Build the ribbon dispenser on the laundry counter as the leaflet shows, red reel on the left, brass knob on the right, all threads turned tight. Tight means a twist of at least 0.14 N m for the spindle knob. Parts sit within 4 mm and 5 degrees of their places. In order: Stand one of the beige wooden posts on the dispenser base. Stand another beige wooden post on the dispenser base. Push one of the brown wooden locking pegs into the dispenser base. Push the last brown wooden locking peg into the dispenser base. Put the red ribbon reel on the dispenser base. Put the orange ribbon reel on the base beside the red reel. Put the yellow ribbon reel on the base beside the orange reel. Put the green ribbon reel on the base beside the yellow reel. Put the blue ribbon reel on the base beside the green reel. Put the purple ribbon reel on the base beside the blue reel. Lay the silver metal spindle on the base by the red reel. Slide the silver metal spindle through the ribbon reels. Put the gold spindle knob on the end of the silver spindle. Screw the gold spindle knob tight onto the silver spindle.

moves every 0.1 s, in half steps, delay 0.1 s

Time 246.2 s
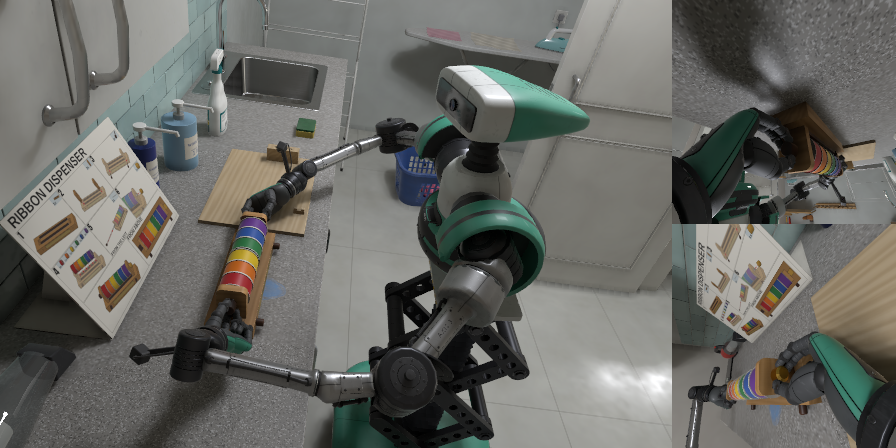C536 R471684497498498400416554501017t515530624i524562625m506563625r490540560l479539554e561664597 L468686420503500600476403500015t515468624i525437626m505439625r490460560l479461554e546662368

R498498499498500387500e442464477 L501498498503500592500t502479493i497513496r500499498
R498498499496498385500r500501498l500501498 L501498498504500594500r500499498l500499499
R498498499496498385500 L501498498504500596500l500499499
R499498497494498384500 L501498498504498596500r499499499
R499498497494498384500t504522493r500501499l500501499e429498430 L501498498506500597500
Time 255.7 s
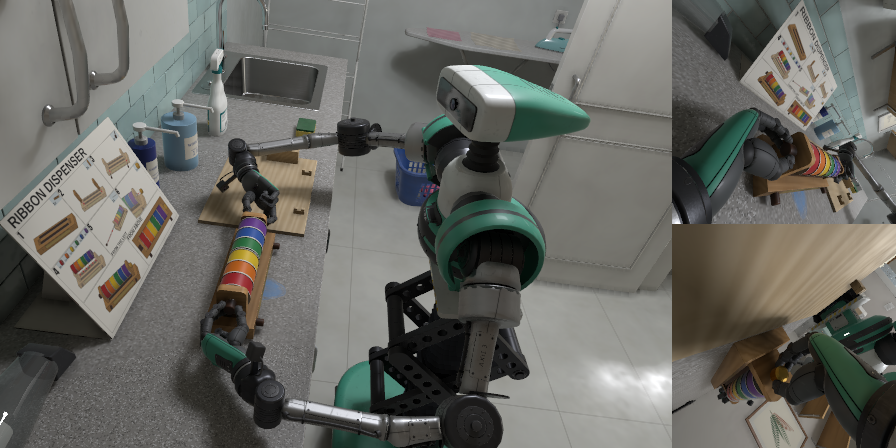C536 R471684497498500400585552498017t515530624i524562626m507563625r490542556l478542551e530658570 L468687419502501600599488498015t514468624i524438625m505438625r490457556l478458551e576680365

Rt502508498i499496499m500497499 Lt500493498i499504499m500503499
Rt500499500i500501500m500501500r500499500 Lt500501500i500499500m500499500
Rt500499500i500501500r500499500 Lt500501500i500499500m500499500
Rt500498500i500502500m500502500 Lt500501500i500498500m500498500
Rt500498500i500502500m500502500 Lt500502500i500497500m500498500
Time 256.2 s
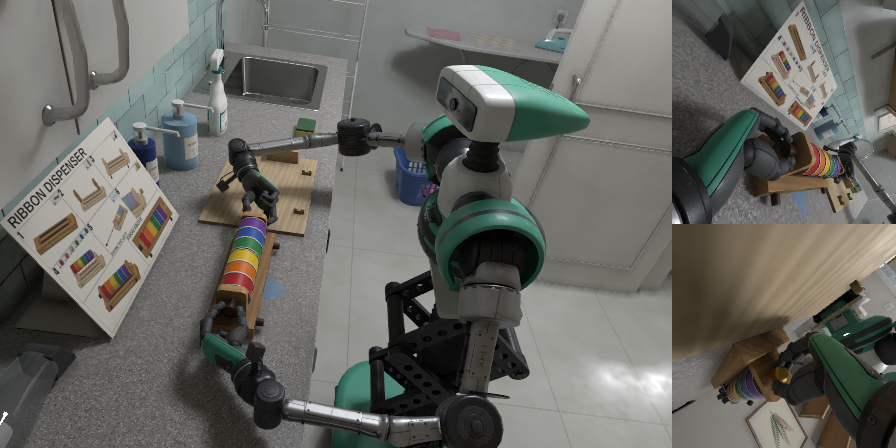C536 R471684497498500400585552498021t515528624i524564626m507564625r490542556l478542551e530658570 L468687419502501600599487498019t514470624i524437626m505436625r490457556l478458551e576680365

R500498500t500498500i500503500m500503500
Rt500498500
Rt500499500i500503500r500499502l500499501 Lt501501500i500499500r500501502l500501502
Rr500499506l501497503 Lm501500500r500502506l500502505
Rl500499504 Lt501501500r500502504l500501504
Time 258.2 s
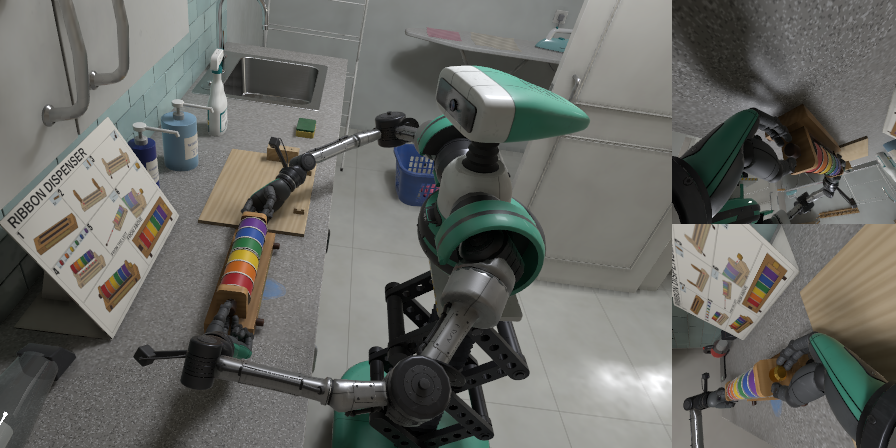C536 R472684499498500400417555502028t515525624i524568625m507568625r490541566l479539559e561663598 L468686417502499600479402500024t515473624i524433626m506434625r490460566l479461559e548663367

R500504494500502557500 L501498511499502451500
R499504491498502544500 L499500516500502462500
R498504493496502524500 L500500513499502477500
hold
hold
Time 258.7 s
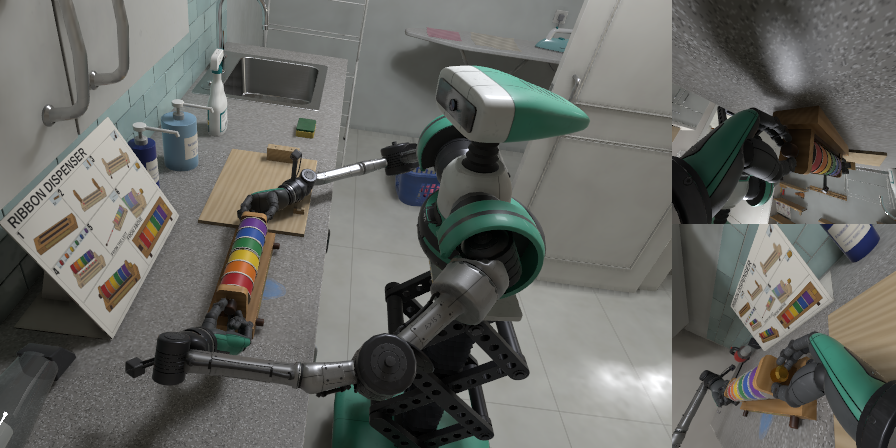C536 R471684497497499400401512503027t515525624i524568625m507568625r490541566l479539559e569683590 L468686420503500600443418501024t515473624i524433626m506434625r490460566l479461559e537662376

R503500499500500500500
hold
R500500500 L499500502
Rt500502500m500498500 Lt500499500i500503500m500502500
Rt500505500i500496500m500495500 Lt500495500i500506500m500505500
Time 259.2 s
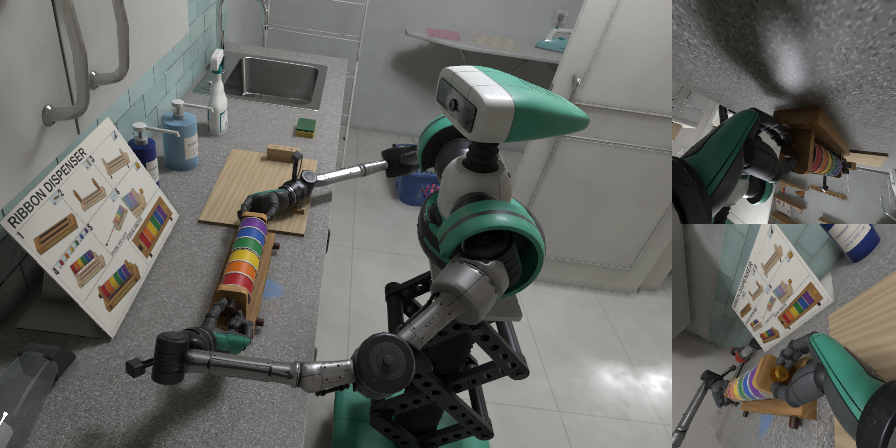C536 R471684497497499400401512503027t515525624i524568625m507568625r490541566l479539559e569683589 L468686420503500600442418502024t515473624i524433626m506434625r490460566l479461559e537662377

Lm500505500
Rt500505500i500496500m500495500 Lt500496500i500501500m500505500
Rt500499500m499500500 Lt500499499i499503499m500501499
Rt501504499i499499500m500498499r500500499 Lt501494498i499505498m500503498r500500498l500499499
Rt501508498i499498499m500496498r500500497l500500498 L502498501499500502500t500495499m500502499r500500497l500500498
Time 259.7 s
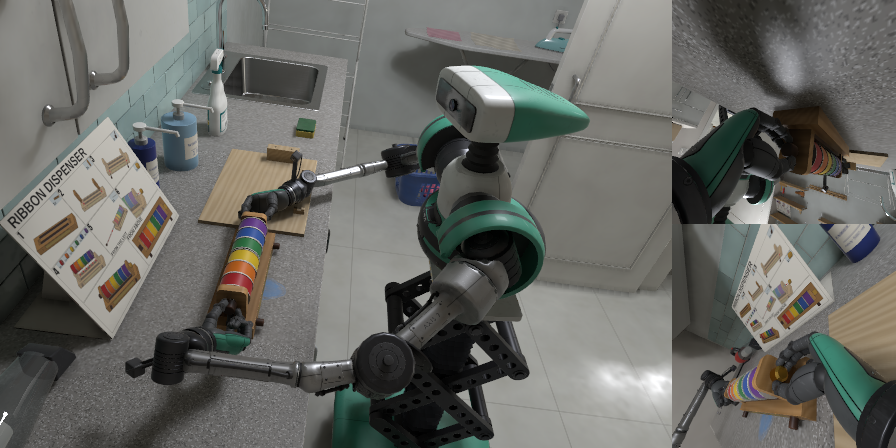C536 R471684497497499400401512503021t515528625i524565625m506564626r490541566l479539559e569683589 L468686420503500600442418502018t515471625i524436626m506437626r490460566l479461559e537662377

R501496496499500478500 L502498501501498534500i499504499m500502499l500500497e532498468
R501496496497500453500i500497499r500500497l501500497 L503498499503498573500r500500497l500500497
R500496500498500436500r500500497e454388544 L503498499504500601500i499504499r500500497
R501498503499500428500l501501497 L503498499503500611500t500494499i499505499l501499498
R499498504498500423500m499495499r500500497 L503498499504500615500t500494498i499506498r500499497l501499498
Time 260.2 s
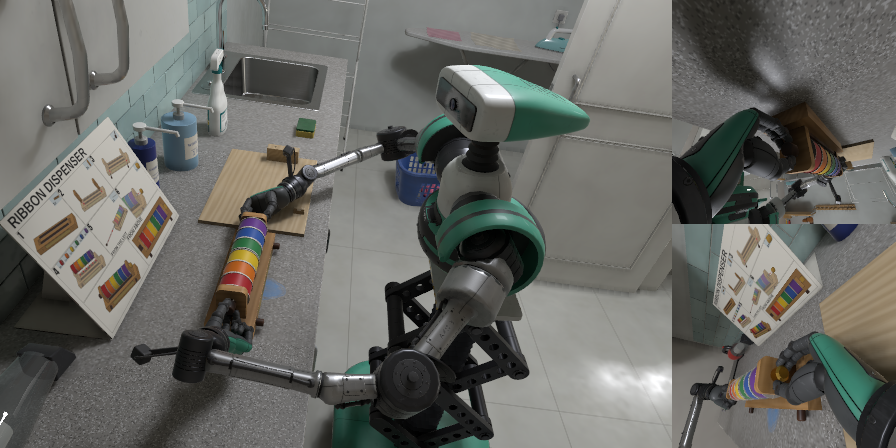C536 R471684496497498400408539502019t514530624i524564625m507564625r491540563l479539556e563669595 L468686420503500600482402500017t515470624i524436626m506438625r490460562l478461556e548663367

R497498503498500423500 L502496501504500615500
R497496501498500425500r499500497l500500498 L502498501506500616500l500499498e580494468
R500496500498500425500 L500498500506500616500r499499498
R500498500498498425500 L501498498506498616500
R498498499498498425500r500501499l500501499 L499498496506498616500
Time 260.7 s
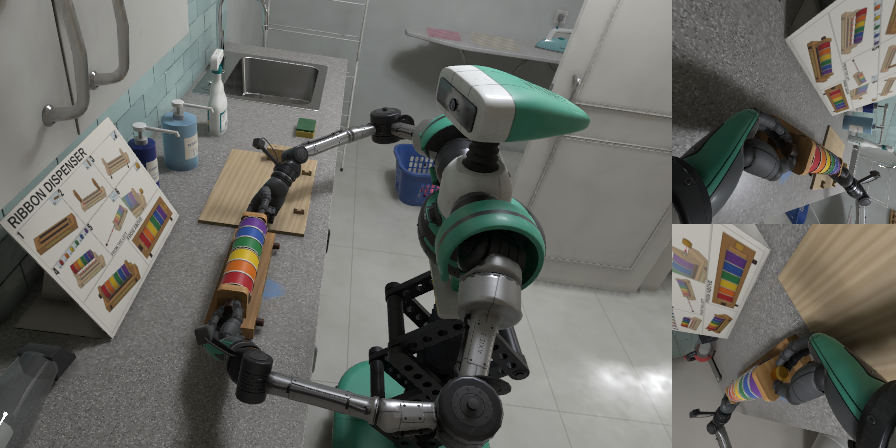C536 R471684497496499400452588501019t514530624i524564625m506563626r490540559l479540553e554658595 L468686420504500600575434497017t515470624i524437625m506438625r490459559l479459553e569663358

R499498497498498444500 L500500494504496588500
R500498500499498472500 L500502494502496543500t498494499i500502500m500505499r500499499
Rt503507499m501497499r500502499
R502498501500500500500
hold
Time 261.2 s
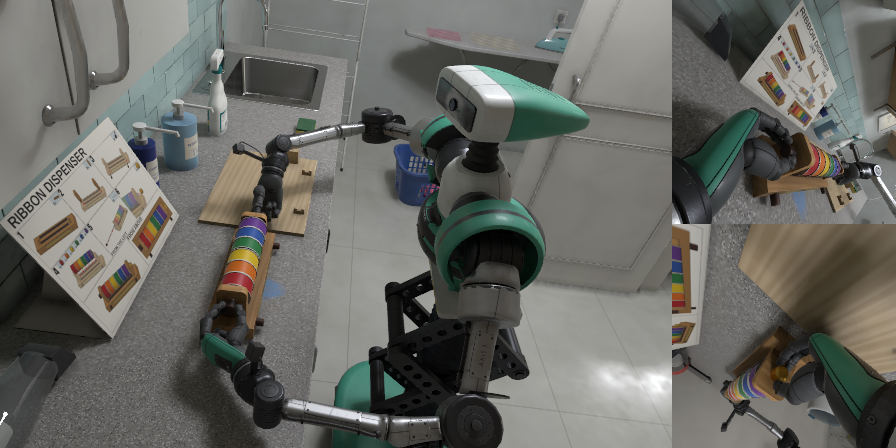C536 R471684497497499400490599500018t514530624i524564625m506563626r490541558l479541552e548656591 L468686419502501600599488498017t516469624i524438625m506436626r490458557l479459552e575680365

Lt497497499i500502500m500505498r500500501
Ll500500501
Lr500501502
hold
Rt502504499 Lt498497499i500501499m500503498
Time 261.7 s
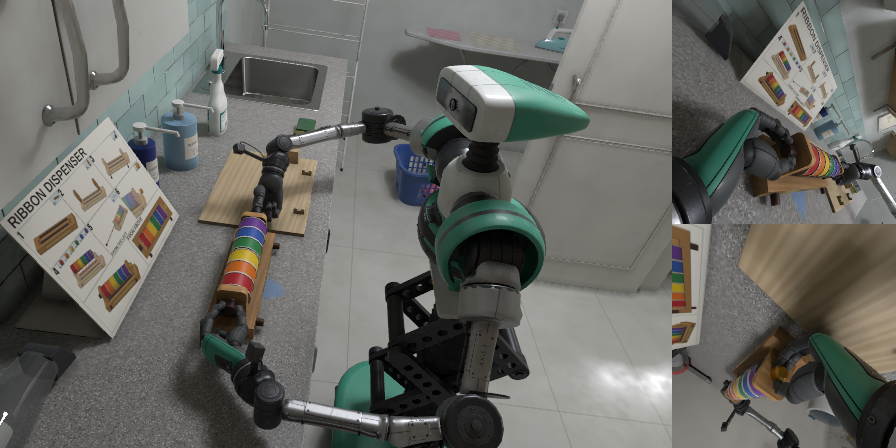C536 R471684497497499400489599500018t514530625i524565625m507563626r490543557l479541552e548656591 L468686419502500600599487498017t515470624i524438626m506436626r490458558l478459553e576680365

Rt501501500i500499500m500499500 Lt500499500i500501500m500501500r500499499
Rt500499500i500501500m500501500 Lt500501500i500499500m500499500
Rt500499500i500502500m500502500 Li500498500m500499500
Rt500498500i500502500m500502500 Lt500502500i500498500m500498500
Rt500498500i500503500m500503500 Lt500503500i500497500m500498500
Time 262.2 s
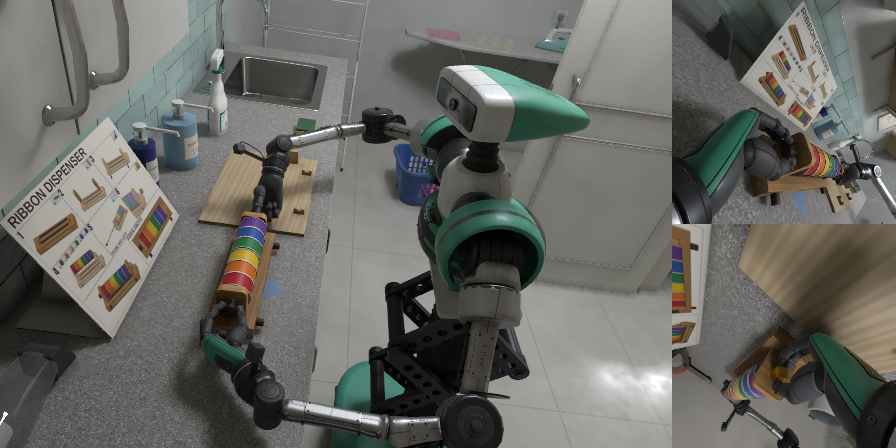C536 R471684497497499400489599500021t514529625i524566625m507565626r490543557l479541552e548656591 L468686419502500600599487498020t515471624i524437626m506434626r490458558l478459553e576680365

Rt500494500i500505500m500507500r500499501l500500501 Lt500506500i500493500m500495500r500501501l500500501
Rt501489500i500511500m500513499r500498503 Lt500510500i500488500m500491499r500500502l500500502
Rt501485500i499515500m500521499r500499503l500498505 Lt500515500i499485500m500487499r500499504
Rt501486500i499514500m500525499r500497504 Lt500515500i499485500m500486500r500499504l501502503
Ri499507500m500526499r500499506l500500503 Lt500510500m500490500r500500502l501502503
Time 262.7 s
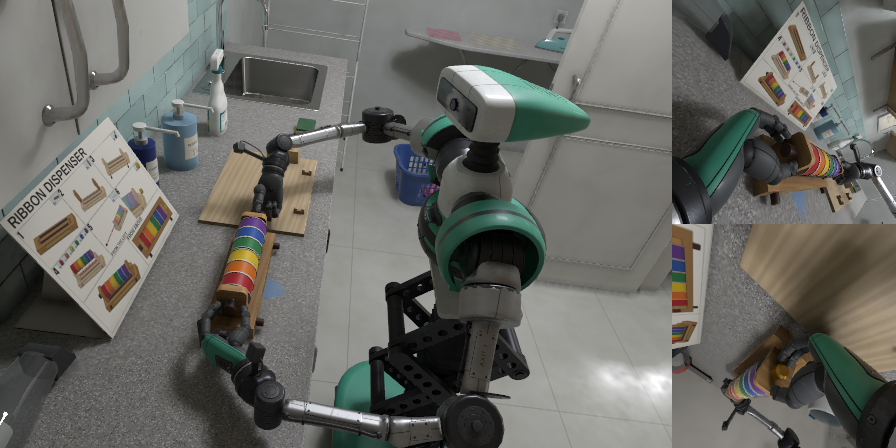C536 R471683497497499400489599499040t515519625i524577625m506570624r490541560l478540554e548656591 L468686419502500600599487498041t515481625i524425626m506425626r490458560l478459555e576680365

Ri500502500m500526499l500500503 Lr500500502
Rm499526500 Lr500501501l500500502
Rm499527500 Lr500501501l500500502
Rm500528500r500500501l501500501 Lr500501501
Rm500529500 Lr500501501
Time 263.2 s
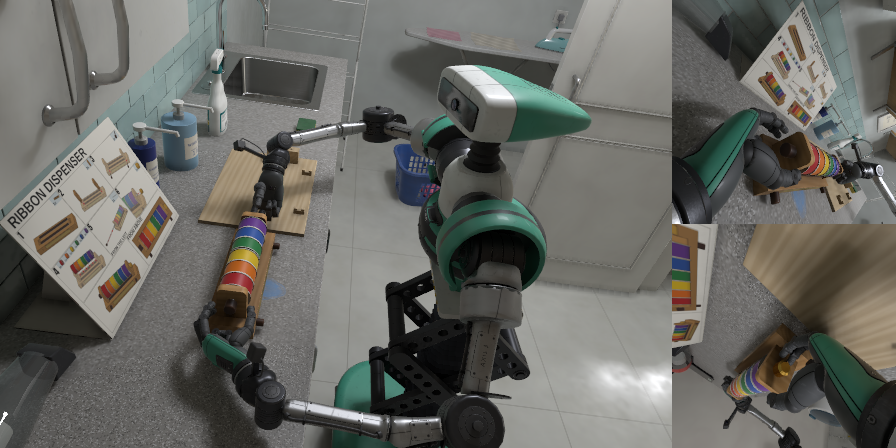C536 R471681497497499400488599499056t515509625i524584625m506577623r490540565l478539559e548656591 L469686419502500600599487498060t515491625i523415626m506415626r490458564l479461559e576680365

R499520502m500530499 Lr500501501
Rm500530499 Lr500501501
Rm500531498 Lr500501501
R500520506m500531498 L495500496
R500520513m500532497 L495498490
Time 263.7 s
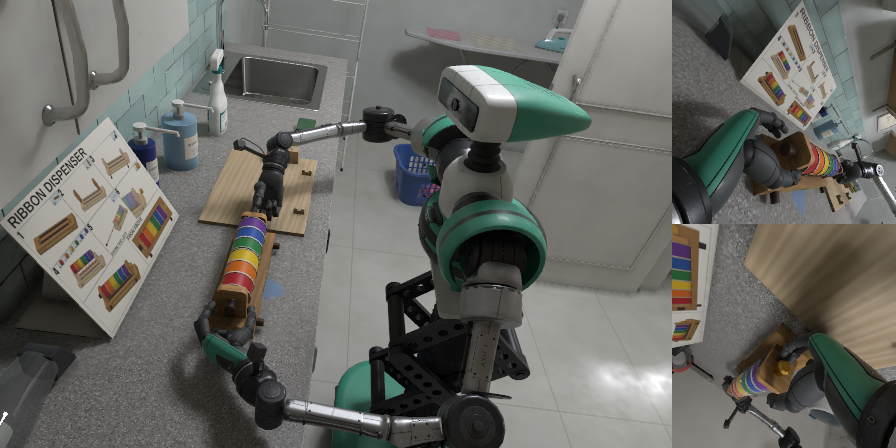C536 R471681497497499400488599499058t515509625i524584625m506580625r490540566l479539559e548656591 L469686419502500600599487498060t515491625i523415626m506415626r490460565l479461559e576680365

R499518521 L496496482498502499500
R499516527504498501500m500531496 L497494478496502501500
R501510523508492507500 L496490480487502500500
R500502513515488511500m500520498e496484501 L497486482477502501500
R497494508518486515500m500513499e492476499 L497482489470504501500
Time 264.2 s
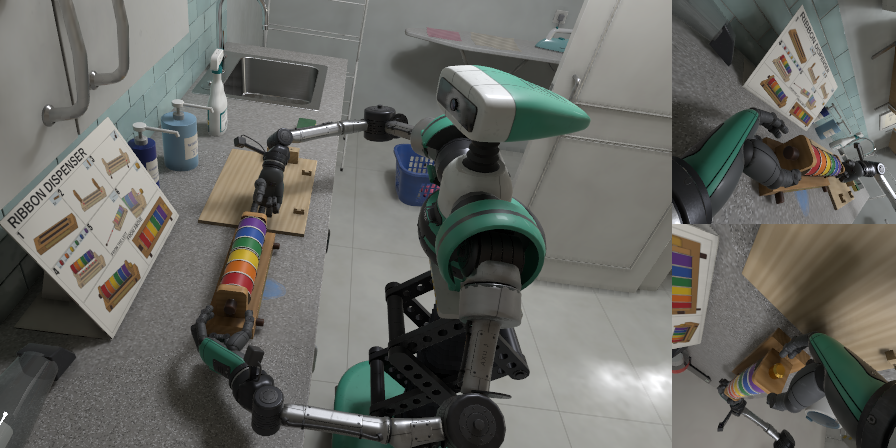C536 R471682502499502400486599502066t515509625i524584625m506596624r490540566l479539559e549655593 L468685415503504600599487498060t515491625i523415626m506415626r490460566l479461559e575677363

R497490508521484518500m500498501e489480496 L498482493468504500500
R498488506523482520500m500491502 L501484498474502502500
R499486504521484520500m500482502 L500488500482500503500
R500488500516488514500m500482501 L501494498491500501500
R500492500511492510500m500486500 L501498498
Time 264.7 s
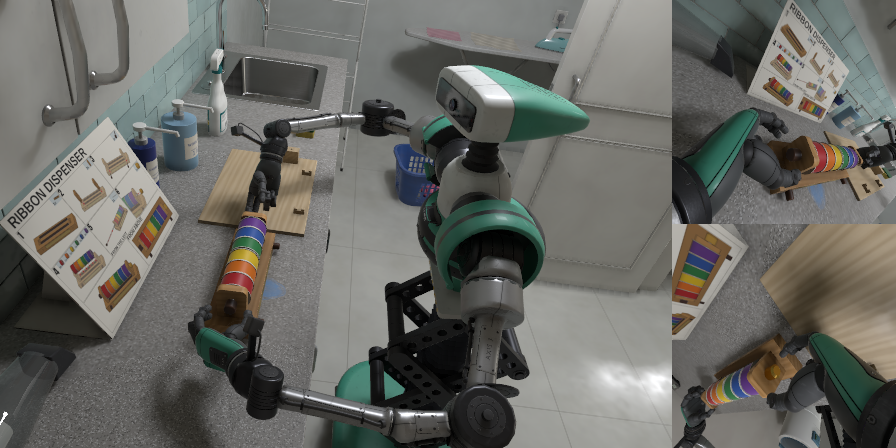C536 R471680503511521403470594517067t515509625i524584625m506599625r490540566l479539559e546650592 L468682413505527596599488498060t515491625i523415626m506415626r490460566l479461559e574666358

hold
Rm500497500
R500500500500500500500
Rm500499500
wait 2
Li500499500m500501500
Lt500505501i498494501m499512496
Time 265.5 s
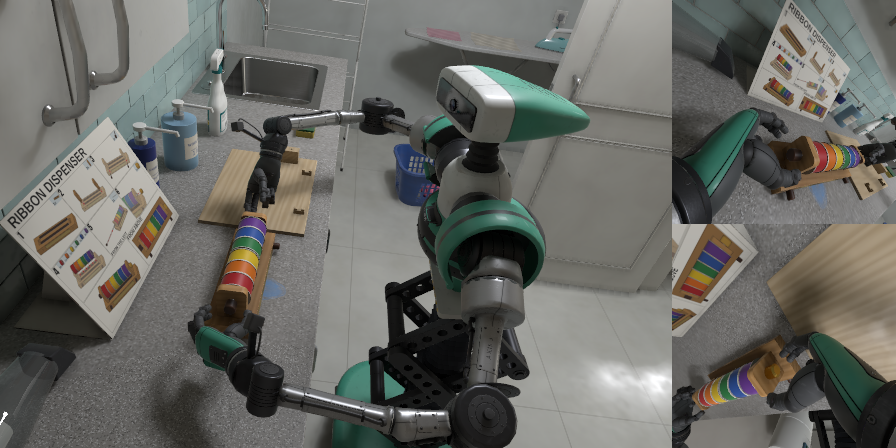C536 R471679503514526405465591520060t515510625i524584625m506584625r490540566l479539559e546649591 L468682412505528596599488498060t515491625i523415626m506415626r490460566l479461559e574666358

Lt500512500i495486500m499530481
Lt500518499i494482498m499536463
Lt500516498i494486497m500527460
Li498492498m500511470
Lt500504499i498497499m501504487
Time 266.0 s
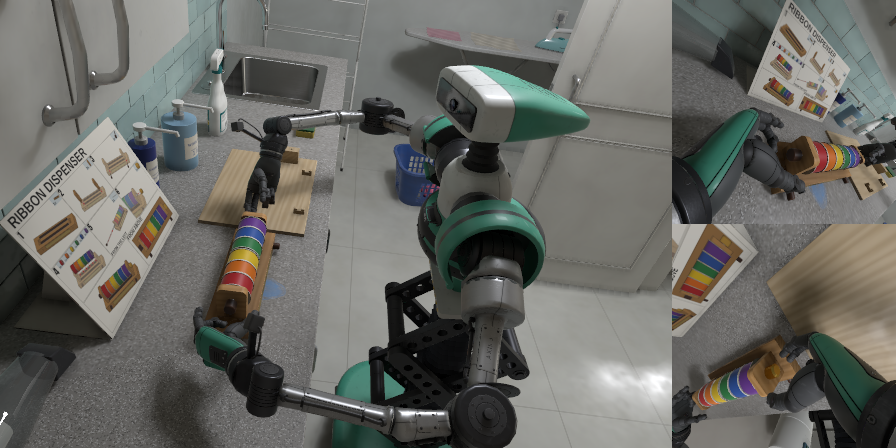C536 R471679503514526404465591520060t515510625i524584625m506584625r490540566l479539559e546649591 L468682412505528596599488498068t515508624i517397625m505453591r490460566l479461559e574666358

Lm501502493
Lm501501496
Rt500499500i500501501m500499500
Rt500495500i498506501m499488496
Rt500487500i495514500m499470481
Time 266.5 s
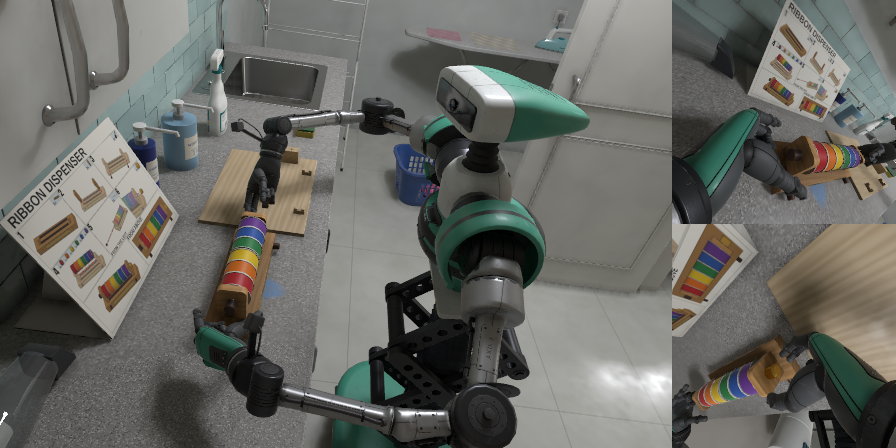C536 R471679503514526404465591520060t515509625i524585626m506584625r490540566l479539559e546649591 L468682412505528596599488498071t515512623i516394624m506456575r490460566l479461559e574666358

Rt500482499i494517499m500464463
Rt500483498i494515497m501473460
Ri496508498m501488471
hold
Rm500498493
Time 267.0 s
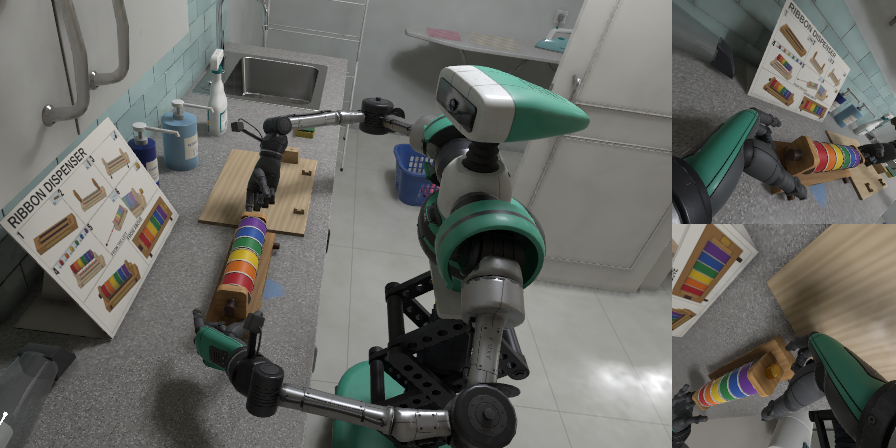C536 R471679503513526404465591520071t515489623i516605624m506545582r490540566l479539559e546649591 L468682412505528596599488498072t515512623i516394624m506456575r490460566l479461559e574666358

Rm500500495
R500498500503498503500t500510501i500495501 L500498500496502501500t500495501i499505501
R500494500508494507500t500512502i500489502 L500492500489502501500t500490502i499511502
R500490500515490511500t500512501i500489501 L500486500479502499500t500489501i500511501
R500486500520484517500t500511500i500488500 L501482503468502500500t500487500i500512500
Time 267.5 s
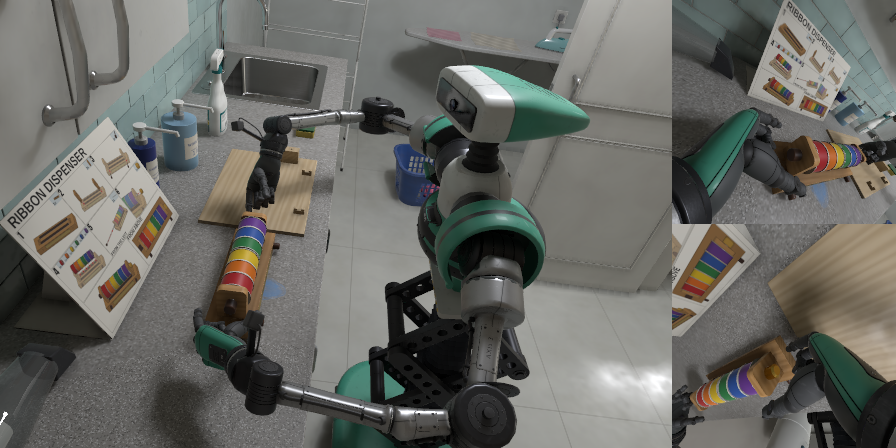C536 R471679503515529405462590522061t515496624i516600625m506544574r490540566l479539559e545649591 L468681412506532595599488498064t515507624i515400625m506456575r490460566l479461559e573665357

R500484500525480521500t500510500i499488500 L501476504463504502500t500490500i500511500
R499482497527480522500t500511500i500488500 L500476506461504502500t500490500i500512500
R499482496527482522500t500512500i500487500 L499478508460504501500t500488500i500513500
R500482494527482522500t500510500i500488500 L501480511460504501500t500489500i500512500
R501482492526480523500t500509500i500490500 L501482515460504501500t500490500i500511500
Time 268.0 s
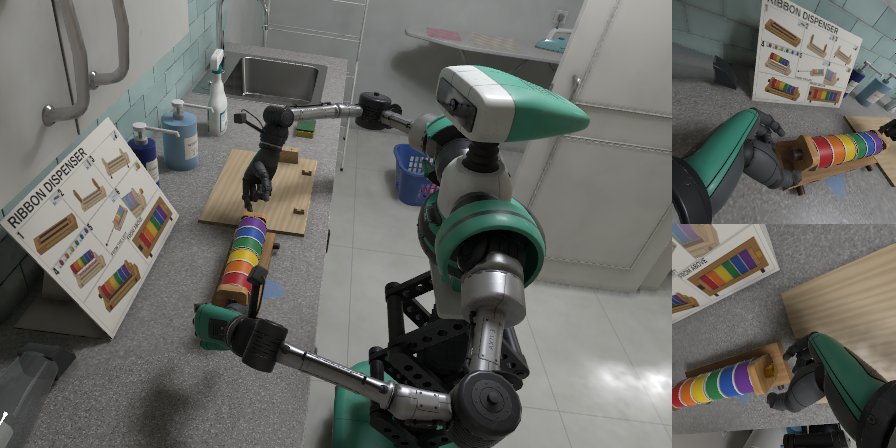C536 R471676503521551417443576532036t515512625i515581625m506544574r490540566l479539559e542644589 L468677413509559580599488498038t515490625i515419625m506456575r490460566l479461559e570655355

R501484492526480523500t500508500i500495500 L500486519460504501500t500491500i500505500
R501486490527480522500t500499500 L499492521461504504500t500501500
R501488485527480522500t500504499i500493499m500500498r500501498l500500499e487474487 L501498523461504504500t501497499i501507499m500500498r500500499l500500499
R499490485526480523500t500500499i499500500m500500501r499500500l500500501 L501502522460504501500t500497500i500501500m499500500r500500501l501500500
R501494484526480523500t500506499i500497499m500499500r500500499l500500499 L500504519460504501500t500495499i500503499m500500499r500499500
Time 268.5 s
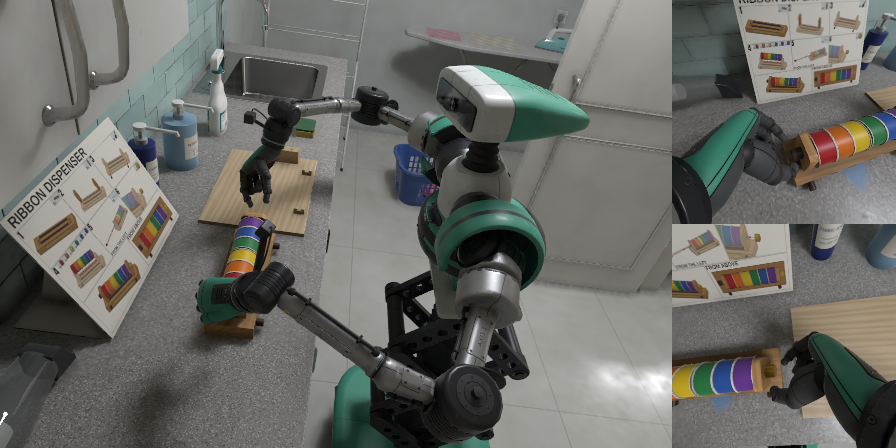C536 R471673502522573436424554536023t515520625i516571625m506544573r490540566l479539559e539639586 L468675417510584554599489498024t515481625i515429625m506456574r490460566l479461559e563655357

R501498484527482522500t500501500i500502500m500500502r500500501l500500501 L500508519461504502500t499499500i499498500m500500501r500500501l500500501
R501500484527482522500t500502500i500497500m500501500 L500512519461506502500t500499500
R501502484526480523500t500504499i500494499m500500497r500501498l500500498 L501512517461504502500i500498501
R503506486526480523500t500505499r500500497l501500497 L501514515460504501500
R503506486526480523500t500499501i500503501m500500501r500500501l501500500 L502512513464504501500
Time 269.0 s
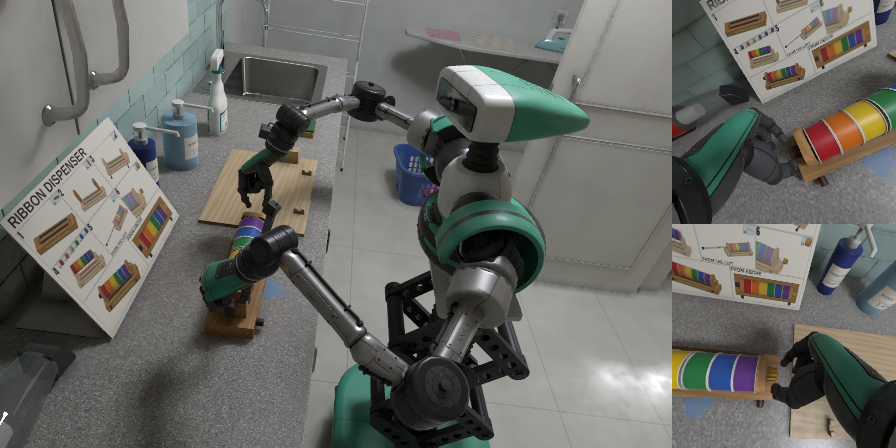C536 R471674498514590459409529531017t515524624i515568625m506544573r490541566l479539559e535635582 L468678421511597521599489497019t515477624i515429625m506456574r490460566l478461560e552657363

R504508489527480522500r500500502l500500502 L501510509474504502500
R504508489527480522500r500500502l500500502 L501506504485502501500
R504510487526482523500
R504510489526482523500 L500500500498500499500
R503512491526480523500e494486487
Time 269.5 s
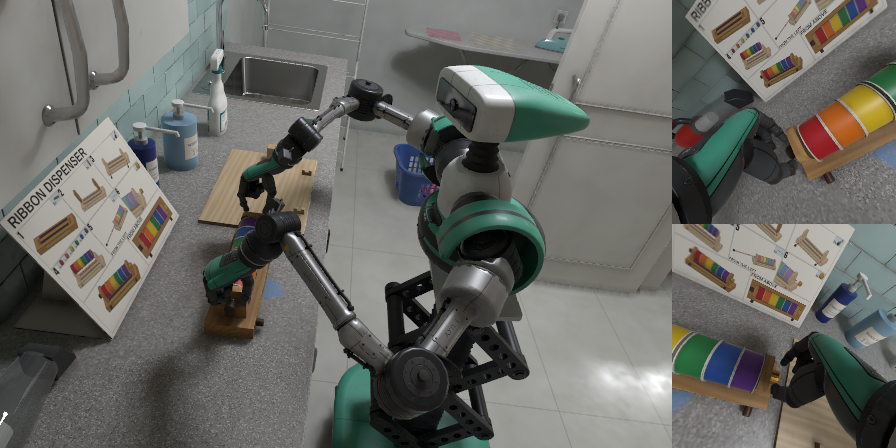C536 R471676496500598483402503517019t515523625i515571626m506544574r490541566l479539559e533633578 L468680422511599501599489497019t515477624i515429626m506457574r490460566l478461560e547658366

R504510493523482520500e495488490
R504506495518486515500
R503506497512492508500 L502500501
hold
hold
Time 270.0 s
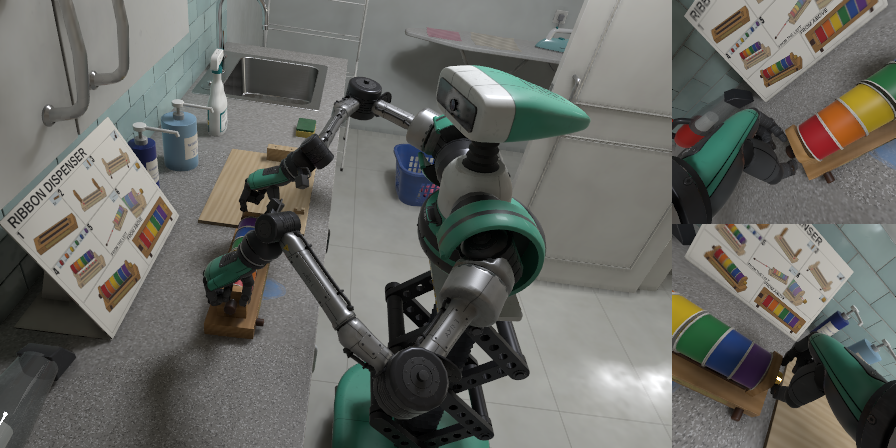C536 R471679495486599500401486503019t515523625i515571626m506544574r490540566l479539559e532631576 L468681422511599500599489497019t515477624i515429626m506457574r490460566l478461560e547658367

hold
R500506500 L500508500
R500510500 L500516500
R500516500 L500522500
R500516500 L501520503
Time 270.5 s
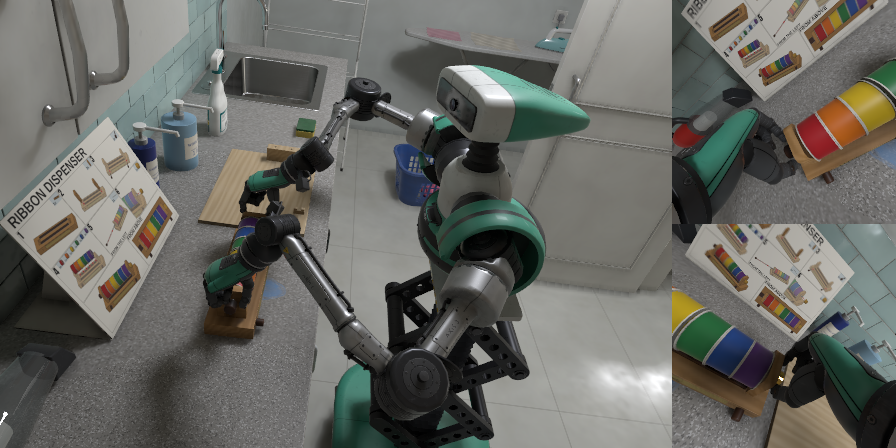C536 R471680495485599500401485502019t515523625i515571626m506544574r490540566l479539559e531632576 L468683422511599500599489497019t515477624i515429626m506457574r490460566l478461560e547659366

R500516500502498501500 L501512503
R500512500
hold
hold
hold
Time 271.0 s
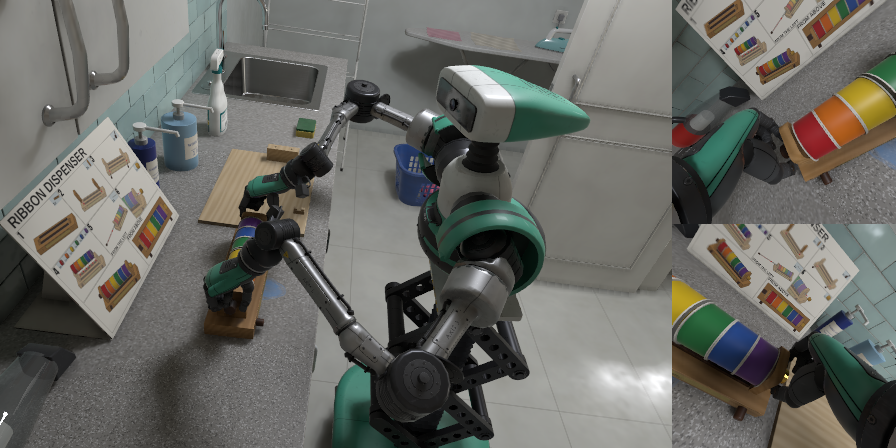C536 R471683495485599501401485501019t515523625i515571626m506544574r490540566l479539559e531633576 L468685423511599500599489497019t515477624i515429626m506457574r490460566l478461560e548659366

Rt500507500i500493500 Lt500495500i500506500
hold
Rt500507500i500493500 Li500506500
Rt500506499i500492499 Lt500496500i500506500
Rt500508498i501490497 Lt500496500i500504500
Rt502523492i504476491m500500497r500500498l500500498 Lt500496500i500501499
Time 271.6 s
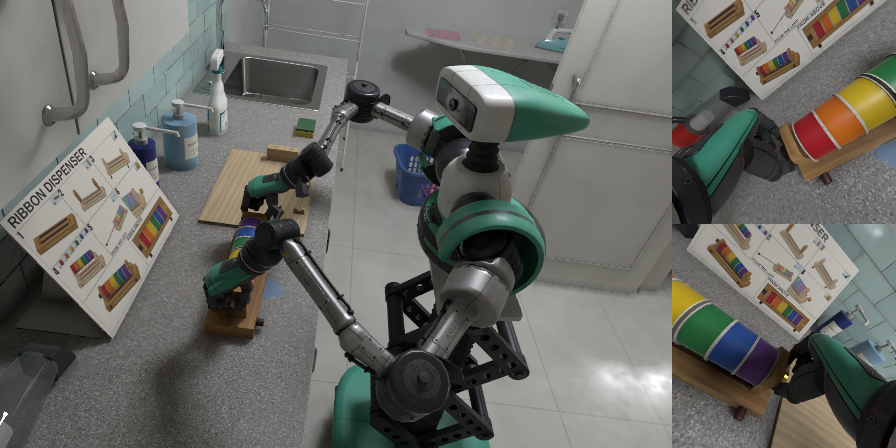C536 R471683495485599501401485501010t515529625i515565626m506544574r490540566l479539559e531633576 L468685423511599500599489497011t515471624i515435626m506457574r490460566l478461560e548659366

Rt504536483i507464482r500500497 Lt500493498i501510497r500500499l501500499
Rt503531487i505470486m500500497l501500497 Lt502479492i504525490m500500497r500500497l501499498
Rt502524491i503476490m500500497r500500497 Lt504466484i507537482l501500497
Rt502522492i504477491m500500497r500500497l501501497 Lt505463482i508539480m500500497r500500497
Rt501517494i503481493m500500497 Lm500500497r500500497l500500497
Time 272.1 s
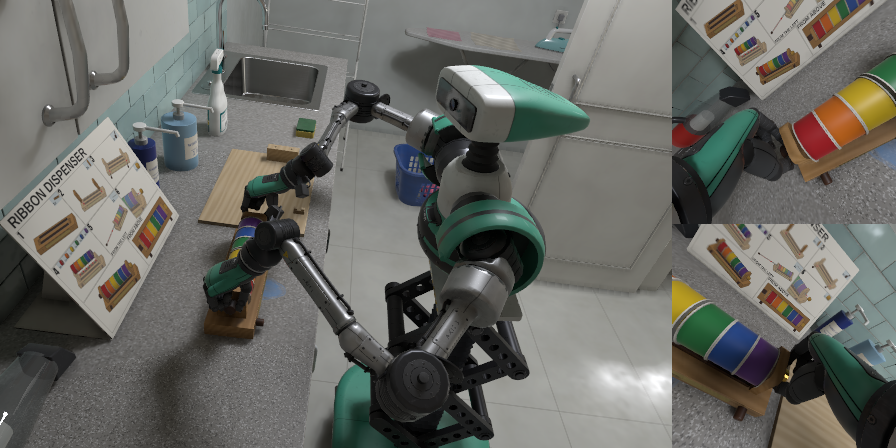C536 R471683495485599501401485501008t515531624i515563626m506544570r490540562l479539556e531633576 L468685423511599500599489497007t515469624i515437625m506456572r490460564l479461558e548659366

Rm500500497r500500497l500500498 Lm500500497r500500497
Rt501520493i502479492m500500497l500500498 Lm500500497r500500497l501499498
Rt502519493i504481493m500500497r500501497l500500498 Li508539479m500500497r500500497l501499498
Rt502519494i503482494m500500497l500501498
R500500500500500494500m500500497r499501498 L503500499500500506500m500500497r500499497l500500498
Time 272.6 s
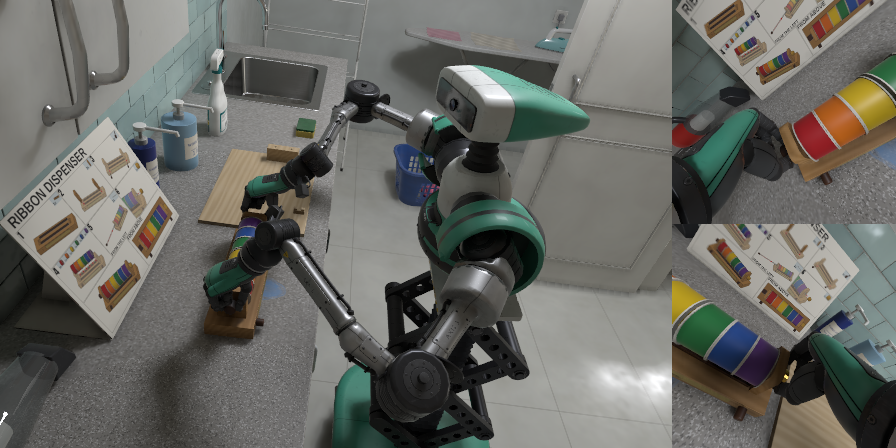C536 R471683495485599501401485502008t515530624i516563626m506544565r490541558l479540553e531633576 L468685423511599500599489497007t515468624i515437625m507456567r490460559l479460554e548659366

R498500499499500483500t502522492i503478491m500501498r499501498l500501499 L503500499499500515500
R496500499498500474500t501518494i503482493l500501499 L504500499500500519500m500500497l500500498
R494500500499500470500m500501499r500501499 L505500497501500522500
R494500498499500472500t501519494r500502499 L503500497501500522500m500499498r499499499l500499499
R496498499498500474500i502483495 L503500497501500522500
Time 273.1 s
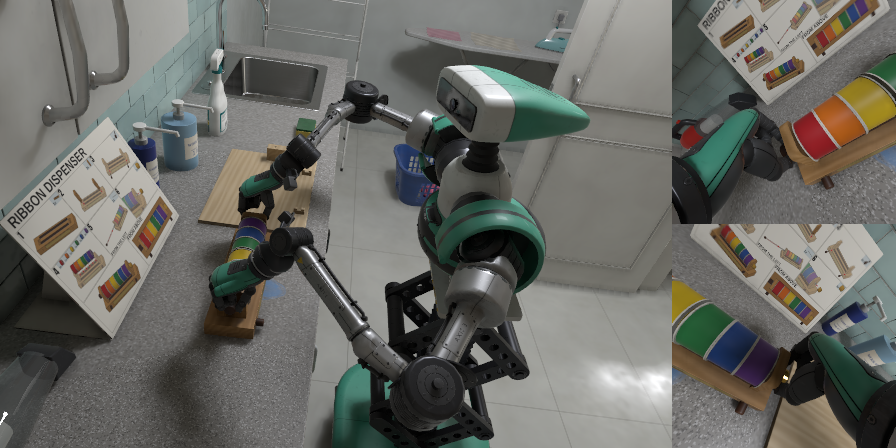C536 R471684495503600500400503502010t515529624i516562625m506545563r490542556l478542551e530633574 L468685422497600500600503497007t516468624i515436625m507456564r491459557l479460552e553659363

R498498499498500480500 L503500499501500515500
Lt504465483r500498499l500499499
hold
L500498500499500502500
hold
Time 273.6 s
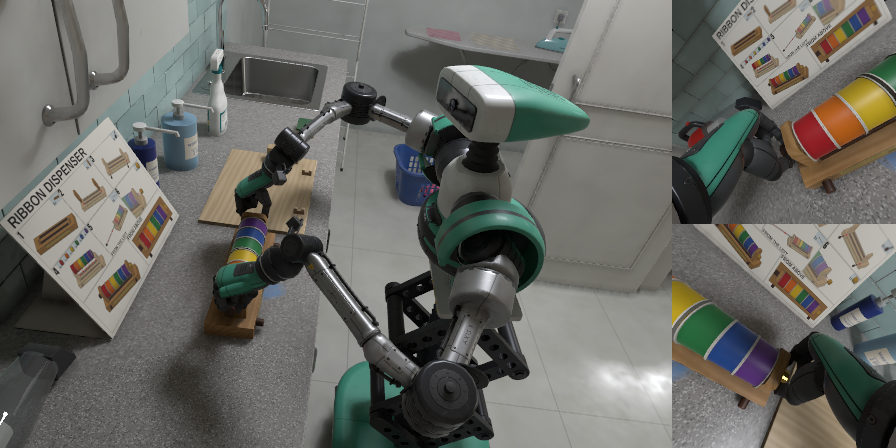C536 R471683495514599499401514502010t515529624i515562625m506545562r490543556l478542551e528633572 L469685422489599501599511497007t515467623i515436626m507455563r490457556l478458551e557658360

R500500500501500498500
hold
hold
hold
hold
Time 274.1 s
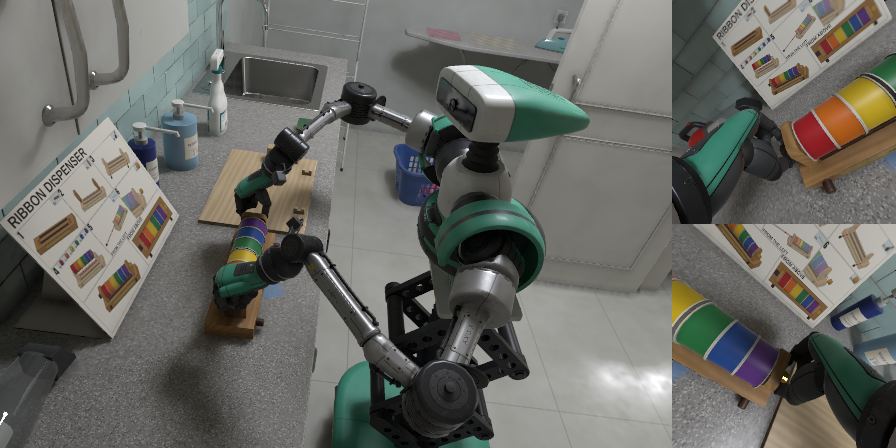C536 R471683495514599500401514502010t515528625i515562625m506545562r490543556l478542551e528633571 L469685422489599501599511497007t515467623i515436626m507455563r490457556l478458550e557658360

Rt501516495i502488496 Lt503474489i506532485
Rt500505499i500496499 Lt501491497i502512497
Rt500499500i500501500 Lt500501500i500499500
Rt500499500i500501500 Lt500501500i500498500
Rt500498500i500502500 Lt500501500i500498500
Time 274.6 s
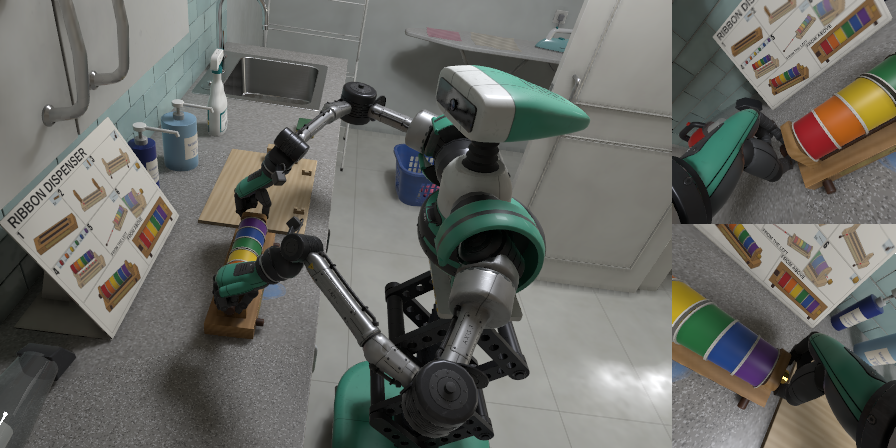C536 R471683495514599500401514502012t515527625i515563625m506545562r490543556l478542551e528633571 L468685422488599501599512497009t515469623i515434626m507455563r490457556l478458550e557658360

Rt500498500i500502500 Lt500502500i500498500
Rt500495500i500506500m500500502r500499501l500499501 Lt500506500i500496499m500500502r500501501l500501501
Rt500496500i500506500r500500503l500499504 Lt500507500m500501505r500501502l501503503
Rt500498500m500498507r500499504l500499503 Lt500505501i500498500m500500506r500502506l500501504
Rm500498508r500498507l501498506 Lm500500506r500501504l500501503
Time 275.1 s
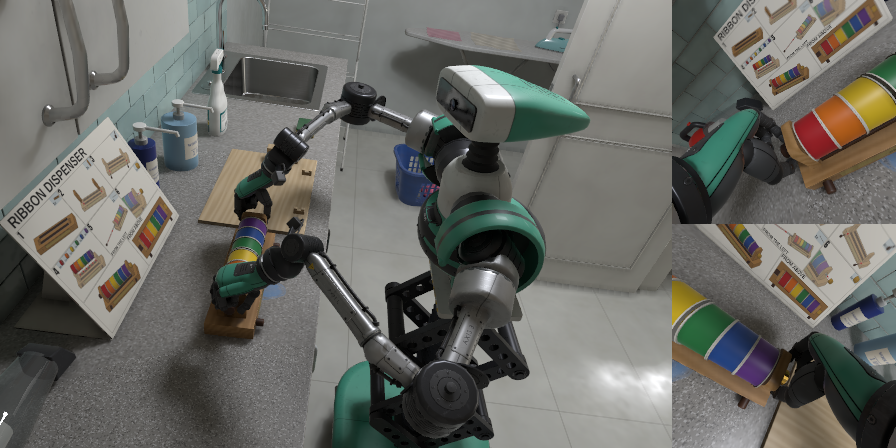C536 R471684495515599500401515502020t515522625i515570625m506545564r490543558l478541553e528633571 L468685422488599501599512497017t515475623i515429625m507456566r490458557l478460552e557658360

Rm500499508l500500503 Li500501500m500500506r500503504l500501506
Rm500500505r500500503l500500503 Lm500500502r500501505
Rr500500502l500500502 Lm500500502l501500504
Rm500500502r500500502l501499502 Lm499500502
Rr500499502l501500501 Lr500500502
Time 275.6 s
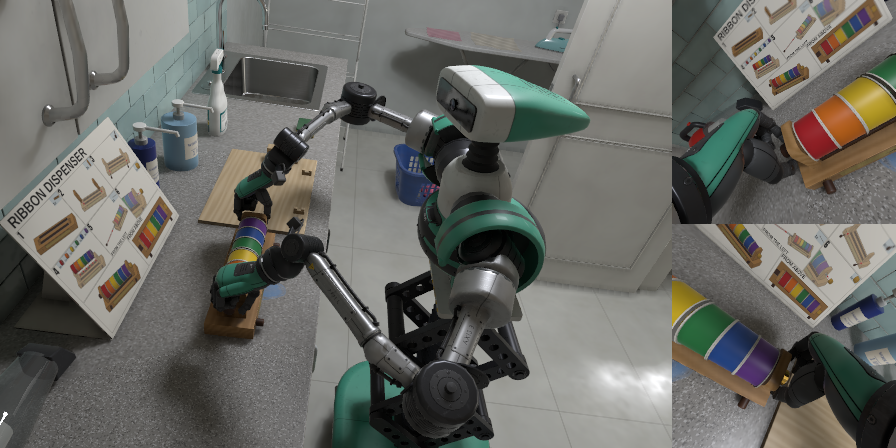C536 R471683495515599500401515502019t515523625i515571625m507543573r490541565l478539559e528633571 L468685422488599501599512497018t515476624i515430625m507456572r490460565l479461559e557658360

R502498501499500502500l501500501e502490501 Lt500501500i500499500r500500501
R504498501501500509500 L498500499500500494500
R504498501500500519500 L498500499501500485500m500500501
R506500502501502528500 L497500501499500478500
R508500503502502532500 L496500501498500474500
R508500501501500530500 L495500503499500477500
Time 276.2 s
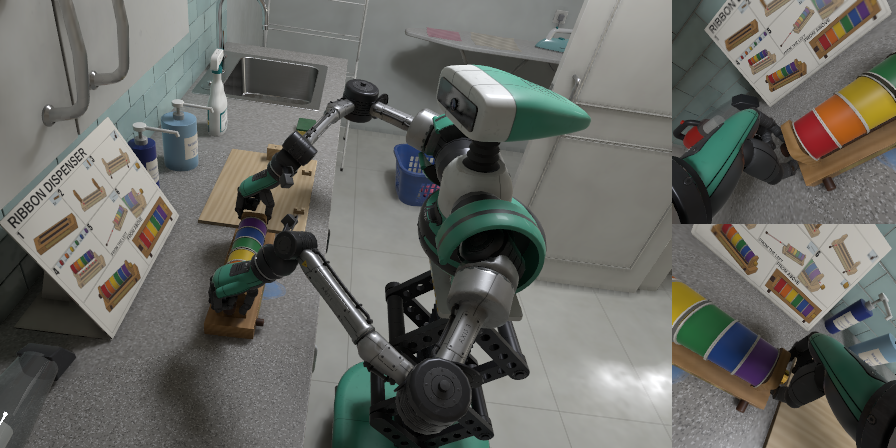C536 R471683495503600500400503502019t515523625i515571625m507543574r490540566l479539559e530632574 L468685422497600501600503497020t515477624i515429625m506456574r490460566l479461559e554658362

R507498498498500525500 L496500501500500481500
R504500499499500515500 L500498500499500489500
L500498500
R500500500
hold
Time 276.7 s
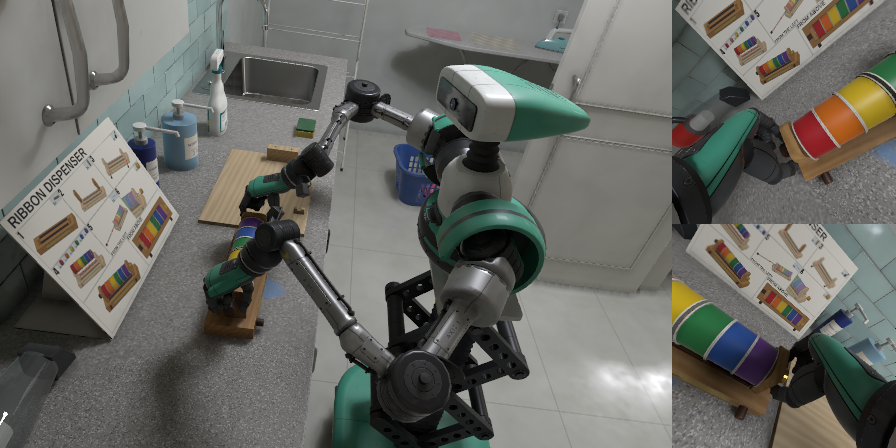C536 R472683495485599500401485503019t515523625i515571625m507543574r490540566l479539559e532633576 L468685422511599500599489497020t515477624i515429625m506456574r490460566l479461559e548659366

Rt500504500i500498500 Lt500497500i500503500
Rt500506500i500495500 Lt500495500i500505500
Rt500506500 Lt500495500
Rt500506500i500495500 Lt500495500i500505500
Rt500505500i500495500 Lt500496500i500505500
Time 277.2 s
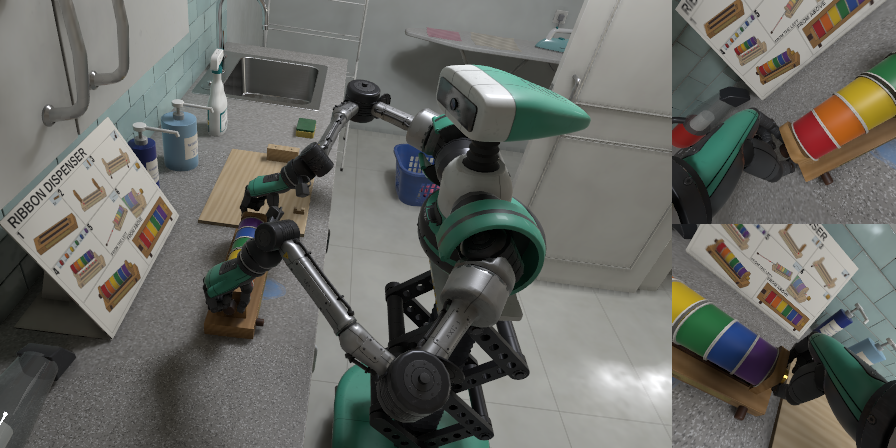C536 R472683495485599500401485502012t515528625i515567625m507543574r490540566l479539559e531633576 L468685422511599500599489497013t515473624i516433626m506456574r490460566l479461559e548659366

Rt500500499i500498500 Lt500496500i499501500
Rt501515495i502486496m500500499r500500499l500500499 Lt500498500
Rt503529488i505473488m500500497r500500497l500500497 Lt501486496i502515495m500500498r500500499l500500499
Rt505540481i507463481 Lt503473489i505530488m500500497r500500497l500500497
Rm500500497r500500497 Lt505462481i508539480
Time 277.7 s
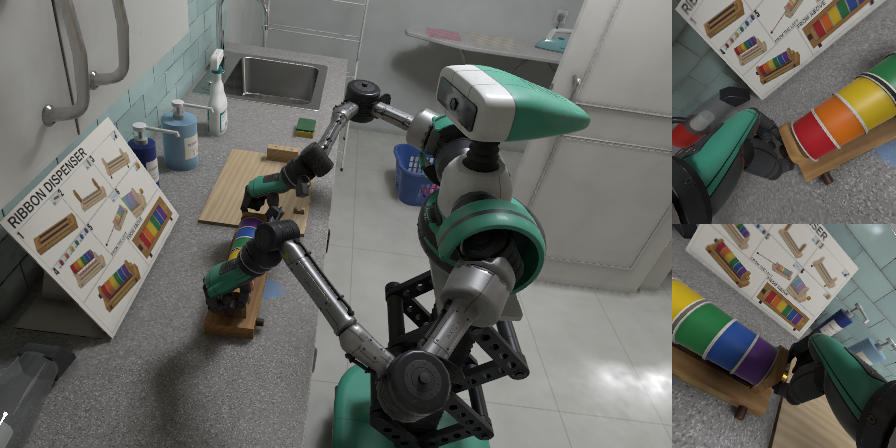C536 R471683496485599500401485503008t517530624i522564625m507543572r490540564l479539558e531633576 L468685422511599500599489497008t515470624i515436625m506456574r490460566l479461559e548659366

Rm500500497r500500497l501501498 Li507537481m500500497r500500497
Rt504537482m500500497l501501498 Lm500500497r500500497l501499498
Rt506537482i506465482m500500497r500500497l501501498 Lm500500497l501499498
Rm500500497r500500497l500500498 Lm500500497r500500497l501499498
Lm500500497r500500497l500500498
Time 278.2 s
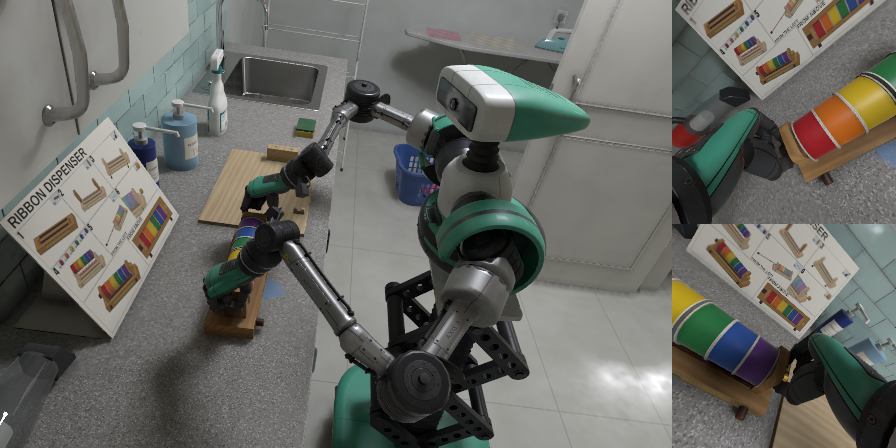C536 R472684495486599500401486502007t515531624i516564625m507543568r490540560l479540554e531633576 L468685422510599500599490497007t515468624i516437625m506456569r490460561l479460555e548659366

Rm500500497r500501497l500500498
R500498500499502496500 L503498499499500504500m500500497r500499497l500500498
R497498501501502485500 L504498499501500511500
R496498501500500475500m500501498r499501499l500501499 L504498499500500519500m500500497l500499498
R496498501499500470500 L505498497501500522500
